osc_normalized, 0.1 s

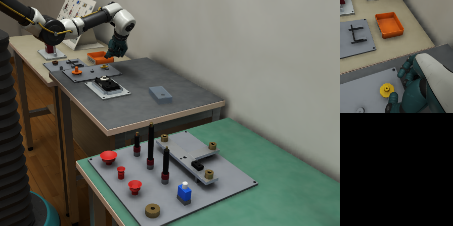R 569 -85 43, -42 19 -89, 74 65 -20, 20, tips 17 23 106, 17 71 108, 6 44 74, -10 40 66, -22 39 60. Base. Camera -303 -1439 567, 61 65 -44, 74 -67 5

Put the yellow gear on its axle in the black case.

[-0.008, 0.005, -0.011, 0.000, 0.000, 0.000, 0.59, 0.000, 0.000, 0.000, 0.000, 0.000, 0.000, 0.000, 0.000, 0.000, 0.000, 0.000, 0.000, 0.000, 0.000, 0.000, 0.000, 0.000, 0.000]
